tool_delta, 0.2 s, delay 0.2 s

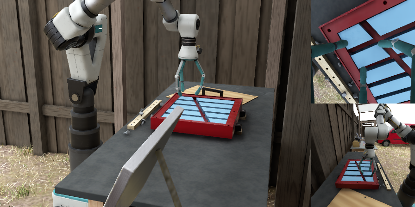R 136 429 1556, -1 100 0, 31 0 -95, 71, tips 0 -43 200, 36 21 200, -36 21 199. Base. Camera 521, 0 30 96, 100 0 0

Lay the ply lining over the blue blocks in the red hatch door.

R488528493499500402501t500500500i500500500m500500500 B500500500
